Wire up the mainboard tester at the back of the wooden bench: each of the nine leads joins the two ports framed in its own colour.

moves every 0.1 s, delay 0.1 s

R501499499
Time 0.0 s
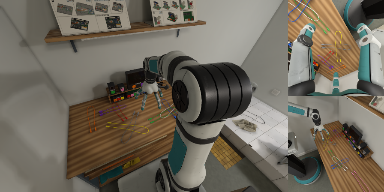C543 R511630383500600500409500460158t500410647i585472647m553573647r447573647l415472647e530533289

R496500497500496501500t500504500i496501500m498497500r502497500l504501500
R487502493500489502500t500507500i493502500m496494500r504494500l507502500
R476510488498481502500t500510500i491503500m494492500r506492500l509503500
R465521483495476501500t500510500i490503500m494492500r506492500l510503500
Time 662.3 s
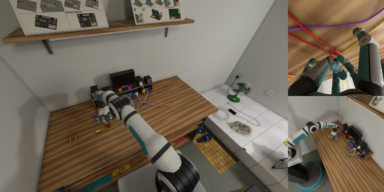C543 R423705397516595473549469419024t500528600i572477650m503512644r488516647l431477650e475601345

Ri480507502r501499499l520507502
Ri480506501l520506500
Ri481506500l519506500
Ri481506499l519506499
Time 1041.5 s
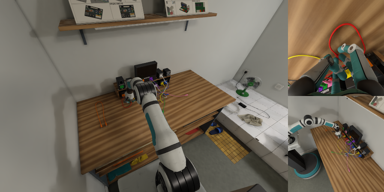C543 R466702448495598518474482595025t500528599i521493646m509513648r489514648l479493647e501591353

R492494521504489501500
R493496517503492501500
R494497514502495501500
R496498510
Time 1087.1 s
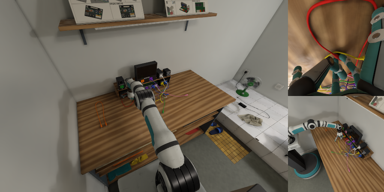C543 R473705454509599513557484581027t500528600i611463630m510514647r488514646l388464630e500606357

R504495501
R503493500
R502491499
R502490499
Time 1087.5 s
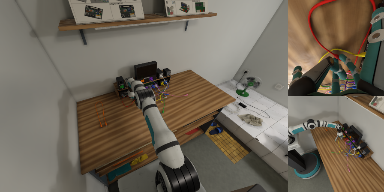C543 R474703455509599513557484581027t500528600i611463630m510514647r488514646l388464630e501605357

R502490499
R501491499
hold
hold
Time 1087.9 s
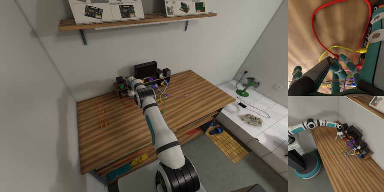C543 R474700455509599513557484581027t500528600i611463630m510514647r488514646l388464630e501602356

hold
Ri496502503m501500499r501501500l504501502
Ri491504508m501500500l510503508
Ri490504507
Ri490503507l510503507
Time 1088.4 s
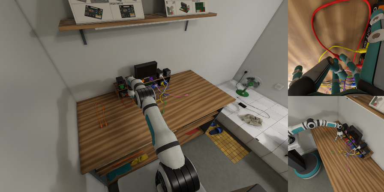C543 R474700455509599513557484581028t500528600i608465633m512515647r488514647l392465632e501602356

Ri490503507m500502500l510503507
Ri489503506m498498500r502498500l511503506
Ri489503506l511503506
Ri489503505l511503505
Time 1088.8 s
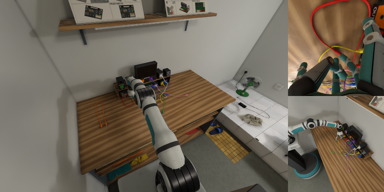C543 R474700455509599513557484581028t500528600i598468640m511515647r489515647l402468640e501602356

Ri489504505l511504505
Ri489504504l511504504
Ri489504504l511504504
Ri489504503l511504503
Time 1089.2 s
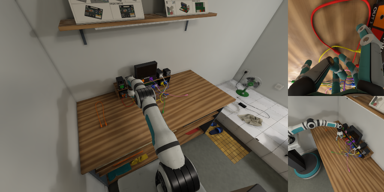C543 R474700455509599513557484581024t500528600i583473647m510513647r490513647l417473647e501602356

Ri501500499m503504500r497504500l499500499
Ri489504503l512504503
Ri488504502m503504500r497504500l512503502
Ri488504502m503504499r497504500l512503502
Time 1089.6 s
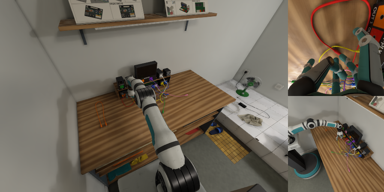C543 R474700455509599513557484581026t500528600i576475649m510514647r489514646l424476649e501602356

Ri488504501m502504499l512504501
Ri488504501m502503500l511504501
Ri488504501l511504501
Ri488504500l511504500
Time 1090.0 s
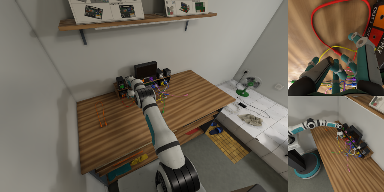C543 R474700455509599513557484581034t500528600i560481652m514519646r486519646l440481651e501602356

Ri488504500l511504500
Ri489503499l511504499
Ri489503499l511503499
Ri489503498l511503498
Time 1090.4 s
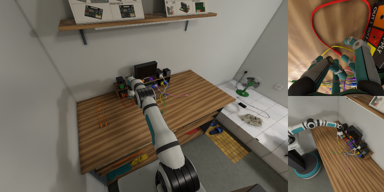C543 R474700455509599513557484581035t500528600i546485652m514520646r486519646l453485652e501602356

Ri489504498l511503498
Ri498501498l504501498
Ri490503497l509503498
Ri491503498l508503499
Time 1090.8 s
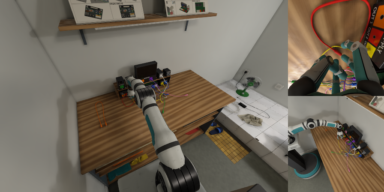C543 R474700455509599513557484581035t500528600i534489650m514520646r486519646l465488649e501602356

Ri493502499
Ri493502499l507502499
Ri494502499l508502498
hold
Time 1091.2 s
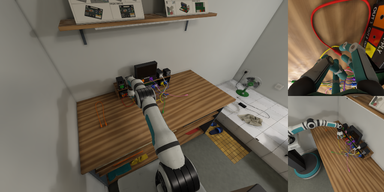C543 R474700455509599513557484581035t500528600i527491648m514520646r486519646l472491648e501602356

hold
hold
hold
hold
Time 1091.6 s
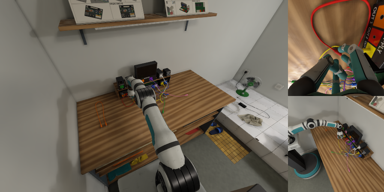C543 R474700455509599513557484581035t500528600i522493647m514520646r486519646l478493647e501602356

R501502498499497501500
R501505497498494503500
R502508496498493503500
R502508497498493503500
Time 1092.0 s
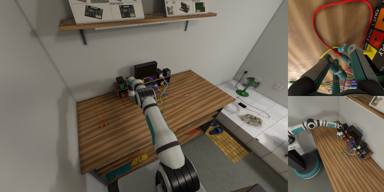C543 R474701454508599512555486582035t500528600i521493647m514520646r486519646l479493647e502603357

R501507498
R501505499
R500502499
hold
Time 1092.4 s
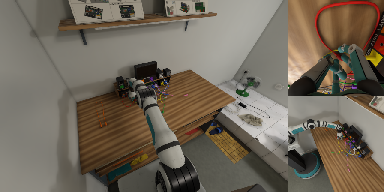C543 R474704454504599510549490587035t500528600i521493647m514520646r486519646l479493647e502604357

R501500499
R501500499
hold
hold
hold
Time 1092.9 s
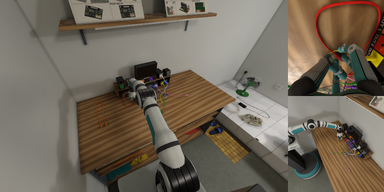C543 R478704453504599510549489587035t500528600i521493647m514520646r486519646l479493646e506604357

hold
hold
hold
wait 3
Rm497496500r503496500
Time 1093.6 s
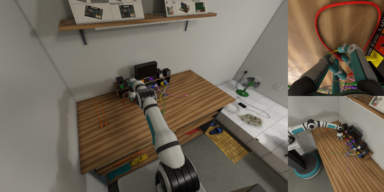C543 R474705454504599510549489587035t500528600i521493647m514520646r486519646l479493646e502604357

hold
Rm497496500
Rm497496500r503496500
Rm497496500r503496500
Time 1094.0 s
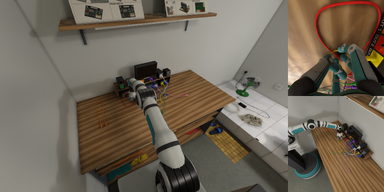C543 R474705454504599510549489587030t500528600i521493647m512516647r488516647l479493646e502604357

Rm497496500r503496500
Rm497496500r503496500
Rm496496500r504497500
Rm495496499r505497499
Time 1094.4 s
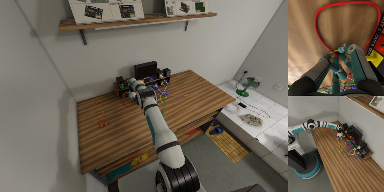C543 R474705454504599510549489587025t500528600i521493647m510513648r490513647l479493646e502604357

Rm494495497r507496498
Rm493496496r508496496
Rm494500498r508499497
hold
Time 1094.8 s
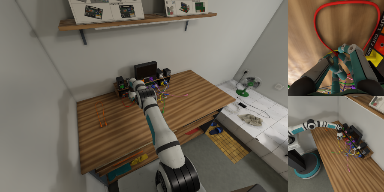C543 R478704453504599510549489587022t500528600i521493647m510510648r490511648l479493646e506604357

hold
R501499499
R501498499
R501497499
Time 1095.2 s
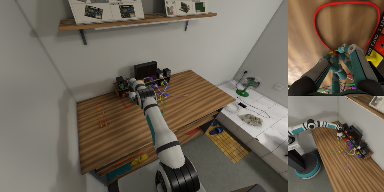C543 R474705454504599510549489587022t500528600i521493647m511511648r491511647l479493646e502604357

R501497499
R501496499
R501494499
R501493499
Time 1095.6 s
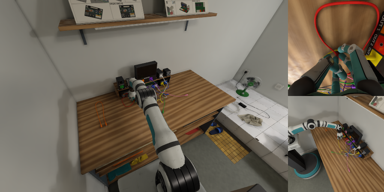C543 R474704453504599510549489587023t500528600i521493647m511511648r491511648l479493646e502604357

R501494499
R501496499
hold
hold
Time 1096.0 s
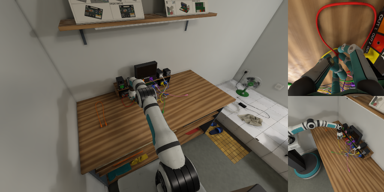C543 R474702453504599510549489587023t500528600i521493647m511511648r491511648l479493646e503602357

hold
R501498499500492500500
R502498499500484500500
R503497498500482500500
R503497497500482500500
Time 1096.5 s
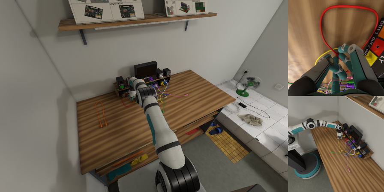C543 R474702453503599510539489592023t500528600i521493647m511511648r491511648l479493646e503601357

R504497497500482500500
R505498496500482500500
R506498496500482500500
R506497496500482500500
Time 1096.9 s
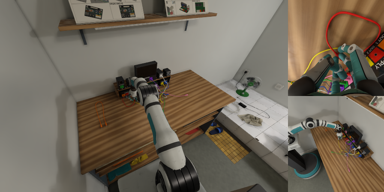C543 R476701452500599511509489599023t500528600i521493647m511511648r491511648l479493646e504598356

R506497495500482500500
R507498494500482500500
R507498495500482500500
R506498495500482500500
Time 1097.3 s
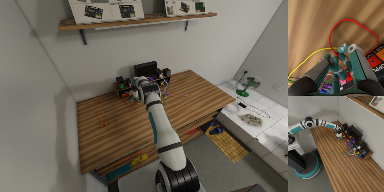C543 R478700450497599510482489598023t500528600i521493647m511511648r491511648l479493646e506594356

R506498495500482500500
R507498495500482500500
R508499494500483500500
R507499495500483500500
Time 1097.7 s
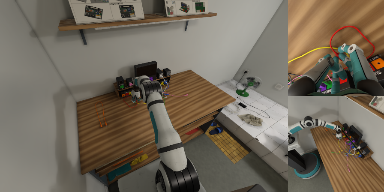C543 R480700449495599509460489591023t500528600i521493647m511511648r491511648l479493646e508591355

R506499495500482500500
R505500496500481500500
R505500496500482500500
R505500496500482499500
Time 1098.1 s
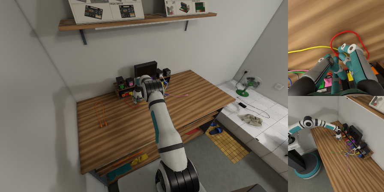C543 R486700446492599507434489574023t500528600i521493647m511511648r491511648l479493646e514589354

R505500497500482499500
R504500497500482500500
R503500498500482500500
R502500498500484500500
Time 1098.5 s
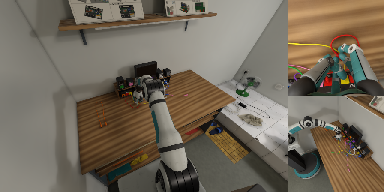C543 R484701446491599505417490554023t500528600i521493647m511511648r491511648l479493646e511589355

R501500499500490500500
hold
hold
hold
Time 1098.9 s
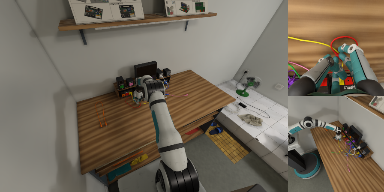C543 R485701446491599504410490543023t500528600i521493647m511511648r491511648l479493646e511590356

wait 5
R500499499
hold
hold
hold
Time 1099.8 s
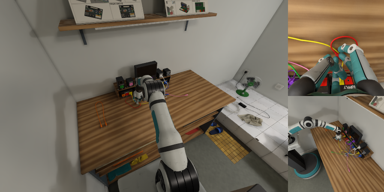C543 R488701445491599504410490543023t500528600i521493647m511511648r491511648l479493646e515590355

hold
R501501499502499502500
R502504499503499503500
R502504498502499503500
R500503498
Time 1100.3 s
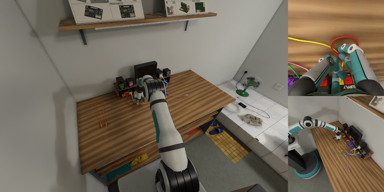C543 R485702446488599506410487542023t500528600i521493647m511511648r491511648l479493646e512589355

R500502499
hold
R501500500
hold
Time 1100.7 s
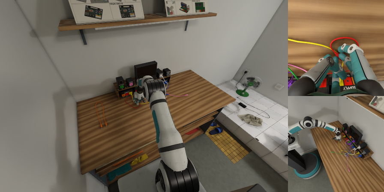C543 R484703445487599507410485542023t500528600i521493647m511511648r491511648l479493646e512589355

hold
hold
hold
Ri495502500m499503499r499502499l505502500
Rt500500499m497502498r501501499
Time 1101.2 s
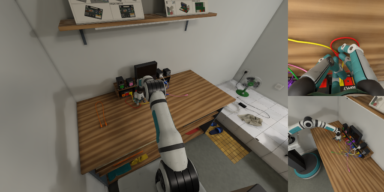C543 R488703445487599506410485541023t500528600i521493647m511511648r491511648l479493646e516589355

Rt500499498m495503498r502502499
Ri495501500m493500497r504501498l505502500
Ri495501500m492497497r506500498l505502500
Rt500500501i495501500m492496497r509498497
